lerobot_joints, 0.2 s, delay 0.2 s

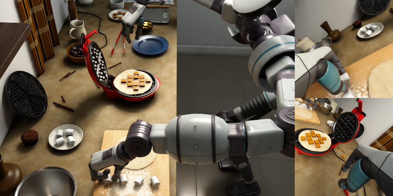R joints 125 59 -68 120 84 -76 27, 680 -169 139, 0 0 -100, 82 57 0, 13, tips 21 34 154, 23 81 155, 8 54 93. L joints -11 112 39 89 97 -45 15, 811 558 40, 0 0 -100, -100 4 0, 14, tips 21 -34 153, 23 -83 155, 9 -55 92. Torso joints 293. Camera 727 1212 999, -6 -74 -67, -100 9 0
{"right_j1.pos": 125.3, "right_j2.pos": 58.8, "right_j3.pos": -68.1, "right_j4.pos": 119.5, "right_j5.pos": 83.8, "right_j6.pos": -75.8, "right_j7.pos": 27.3, "right_grip.pos": 11, "right_thumb_x.pos": 20.9, "right_thumb_y.pos": 34.5, "right_thumb_z.pos": 153.6, "right_index_x.pos": 23.1, "right_index_y.pos": 81.4, "right_index_z.pos": 155.3, "right_middle_x.pos": 8.5, "right_middle_y.pos": 54.0, "right_middle_z.pos": 92.6, "left_j1.pos": -10.5, "left_j2.pos": 112.2, "left_j3.pos": 38.8, "left_j4.pos": 88.7, "left_j5.pos": 96.6, "left_j6.pos": -45.0, "left_j7.pos": 14.9, "left_grip.pos": 12, "left_thumb_x.pos": 21.2, "left_thumb_y.pos": -34.3, "left_thumb_z.pos": 153.3, "left_index_x.pos": 22.9, "left_index_y.pos": -82.6, "left_index_z.pos": 154.7, "left_middle_x.pos": 9.0, "left_middle_y.pos": -54.7, "left_middle_z.pos": 92.5, "t1.pos": 293.1}

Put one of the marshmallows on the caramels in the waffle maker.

{"right_j1.pos": 125.3, "right_j2.pos": 58.8, "right_j3.pos": -68.1, "right_j4.pos": 119.6, "right_j5.pos": 83.8, "right_j6.pos": -75.8, "right_j7.pos": 27.3, "right_grip.pos": 11, "right_thumb_x.pos": 21.1, "right_thumb_y.pos": 34.5, "right_thumb_z.pos": 153.6, "right_index_x.pos": 22.6, "right_index_y.pos": 81.6, "right_index_z.pos": 155.3, "right_middle_x.pos": 8.4, "right_middle_y.pos": 54.2, "right_middle_z.pos": 92.3, "left_j1.pos": -10.6, "left_j2.pos": 112.2, "left_j3.pos": 38.8, "left_j4.pos": 88.7, "left_j5.pos": 96.5, "left_j6.pos": -44.9, "left_j7.pos": 14.9, "left_grip.pos": 7, "left_thumb_x.pos": 21.1, "left_thumb_y.pos": -37.6, "left_thumb_z.pos": 153.3, "left_index_x.pos": 22.9, "left_index_y.pos": -77.6, "left_index_z.pos": 154.7, "left_middle_x.pos": 8.9, "left_middle_y.pos": -54.7, "left_middle_z.pos": 90.4, "t1.pos": 293.1}
